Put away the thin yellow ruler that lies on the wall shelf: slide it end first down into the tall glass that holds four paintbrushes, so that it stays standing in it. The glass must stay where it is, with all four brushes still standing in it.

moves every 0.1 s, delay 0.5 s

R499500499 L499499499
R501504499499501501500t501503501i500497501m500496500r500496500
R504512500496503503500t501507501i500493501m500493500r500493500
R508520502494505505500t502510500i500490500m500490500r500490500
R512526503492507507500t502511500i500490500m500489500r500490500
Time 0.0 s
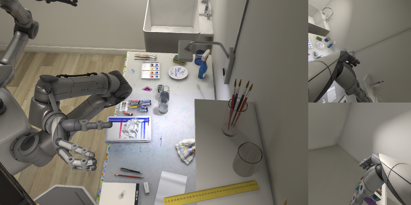C550 R466647343598488485483478404103t509490633i525612635m507613635r489613631e459702436 L402660523569498428431466436104t509510633i525388635m507387635r489387631e325731575

R514530504491509509500t502509499i500491499m500489500r500489500
R514532504490510510500t501509500i500491500m500489500r500489500
R513532504490510510500t502509500i500490500m500489500r500489500
R513532503490510510500t502510500i500490500m500489500r500489500
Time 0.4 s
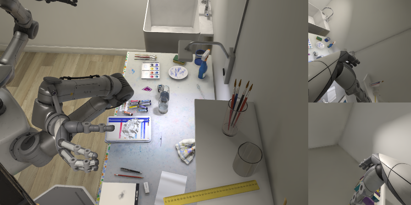C550 R467651343598491483481474405095t509495634i525607636m507608635r489608631e461705437 L402659523569498428431466436104t509510633i525388635m507387635r489387631e325731575

R513531503490510510500t502511500i500489500m500489500r500489500
R513530504490510510500t502510500i500490500m500495500r500495500e504563494
R512529504490510510500t500503500i500495500m500495500r500495500e501563491
R512529503490510510500t500502500i500497500e496560492
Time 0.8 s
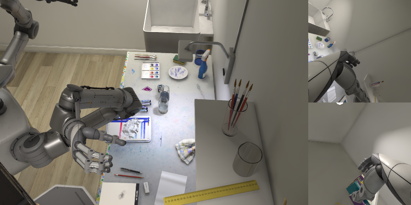C550 R474664345595500470473457414070t512507634i525594636m506594635r489594631e468724437 L402660523569498428431466436104t509510633i525388635m507387635r489387631e325731575

R512528503490509510500t500501500i500497500m500499500e493559493
R511527504490509510500t501512498i500492498m500497499
R511527504490510510500t500501500i500500499m500499500
R511527503489510510500t500505500i500499500m500497500
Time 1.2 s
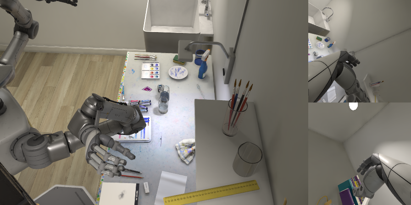C550 R480680347588509453468438428045t514520634i525581636m506582635r489583631e472757434 L402659523569498428431466436104t509510633i525388635m507387635r489387631e325731575

R511526503489509510500t499496501i500504501m500501500
R511526503490509510500i500502501m500501500
R511526502489509510500
R511526502489509510500
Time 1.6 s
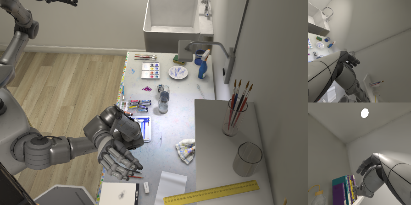C550 R485693348578513439469423444034t515526633i525575634m506579635r489580631e468781430 L402659523569498428431466436104t509510633i525388635m507387635r489387631e325731575

R510526502489509510500t500499500
R511525503489508510500
R510525502489508510500
R510525501488508510500
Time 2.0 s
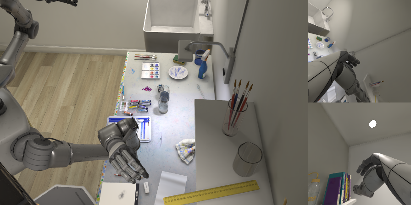C550 R490705350567513426475411462040t514523634i525579636m506580635r489580631e460801424 L402659523569498428431466436104t509510633i525388635m507387635r489387631e325731575

R509523501489507509500
R509521501491506508500
R507516501492505507500
R504512500494504505500
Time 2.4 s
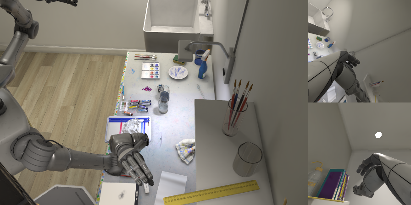C550 R495716351554509417486403481041t514522634i525579636m506580635r489580631e450817416 L402659523569498428431466436104t509510633i525388635m507387635r489387631e325731575

R501507500497502503500
R500502500
hold
R499499499500500500500
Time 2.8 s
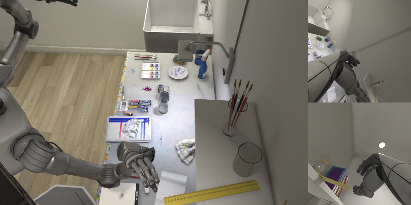C550 R498724351546502411496400495041t514522634i525579636m506580635r489580631e442825409 L402659523569498428431466436104t509510633i525388635m507387635r489387631e325731575

Ri500499500
R504499495t501503500i500495500m500497500r500496500
R514499490t501504500i500494500m500495500r500495500
R521499485t501504500i500494500r500495500
R524500483t501504500i500494500m500495500r500495500
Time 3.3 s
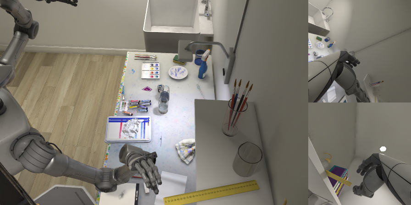C550 R499727351543500410500400500041t514522634i525579636m506580635r489580631e439829405 L402659523569498428431466436104t509510633i525388635m507387635r489387631e325731575

R522500484i500494500m500495500r500495500
R517499488t500503500i500494499m500495500r500495500
R511498492t500503500i500494499m500495500r500495500
R507498495t501503500i500495500m500495500r500495500
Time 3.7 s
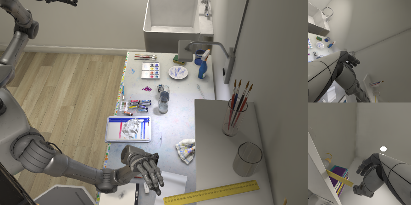C550 R502727349543500410500400500036t514524634i525575636m506577635r489577631e440828402 L402659523569497428431466436104t509510633i525388635m507387635r489387631e325731575

R503499497t501504500m500495500r500495500
Rt501504500i500496500m500495500r500495500
Rt501504500i500495500m500495500r500495500
Rt501504500i500495500m500495500r500495500
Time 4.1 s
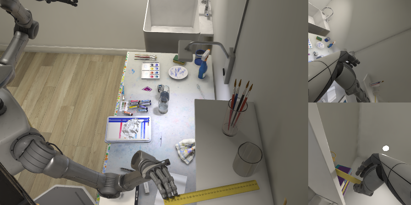C550 R513727343543500410500400500024t515528634i525567635m506570635r489570631e445825395 L402659523569498428431466436104t509510633i525388635m507387635r489387631e325731575

Rt501504500i500495500m500495500r500495500
Rt501504500i500495500m500495500r500495500
Rt501504501m500495500r500495500
Rt501504501m500496500
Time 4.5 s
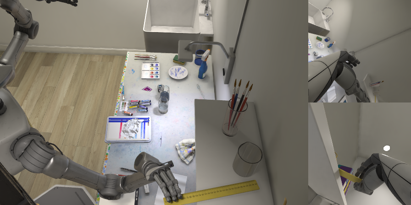C550 R515727342543500410500400500014t516533634i525562635m506564635r489564631e446824394 L402659523569498428431466436104t509510633i525388635m507387635r489387631e325731575

Rt500501500m500499500
Rt500505498i499495498m500499499r500495500
Rt501510496i498493497m500498498
Rt501514495i498491497m500497498r500497499
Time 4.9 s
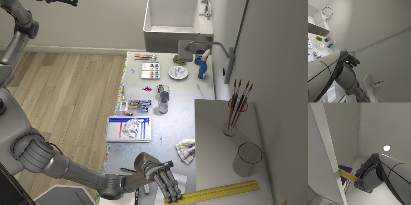C550 R515727342543500410500400500003t516537634i525556636m506558635r489558632e446824394 L402659523569498428431466436104t509510633i525388635m507387635r489387631e325731575

Rt501514495i498493497r500496498
R497498499t501514495i498492497m500497499
Rt501514495
Rt501514495
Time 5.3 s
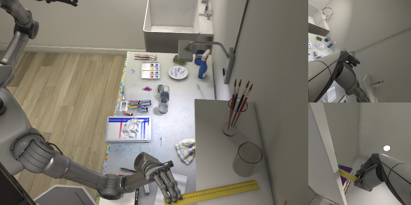C550 R515727342543500410500400500000t516538634i525554635m506556635r489554632e446824394 L402659523569498428431466436104t509510633i525388635m507387635r489387631e325731575

R498498500t501514496
Rt501514496
R498497500t501514496
R498493499t501514495
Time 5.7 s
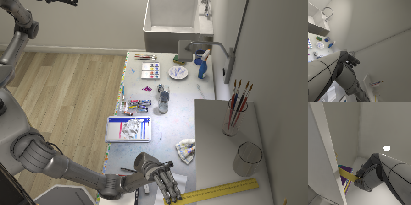C550 R515727342543500410500400500000t517539634i524554635m507554634r489553632e446824394 L402659523569498428431466436104t509510633i525388635m507387635r489387631e325731575

R498487499t501514495
R497479500t501514495
R496472500t500514495
R496466500t500514495
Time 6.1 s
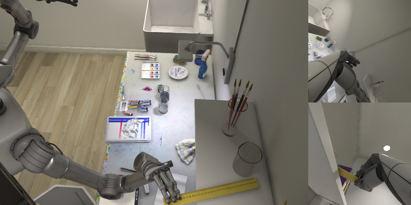C550 R514726342543500410500400500000t517539634i524554636m507554634r489553632e446824394 L402659523569498428431466436104t509510633i525388635m507387635r489387631e325731575

R496464500t500514495
R496471500t500514495
R497479500t500514495
R498489500t500514496i499492497
